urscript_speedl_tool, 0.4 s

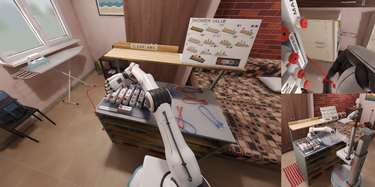R -283 533 602, -78 58 21, -30 -5 -95, 0, tips 25 52 154, 26 79 156, 9 64 89, -14 61 79, -31 60 72. Base. Head 14 43. Camera 1541, 0 69 73, 100 0 0

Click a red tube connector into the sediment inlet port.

speedl(in_tool([0.048, -0.004, 0.025, 0.05, -0.01, -0.06]), a=5)
rq_move(255)
set_thumb([0.000, 0.000, 0.000])
set_index([0.000, 0.000, 0.000])
set_middle([0.000, 0.000, 0.000])
set_ring([0.000, 0.000, 0.000])
set_little([0.000, 0.000, 0.000])
set_base([0.000, 0.000, 0.000])
set_head([0.00, 0.00])
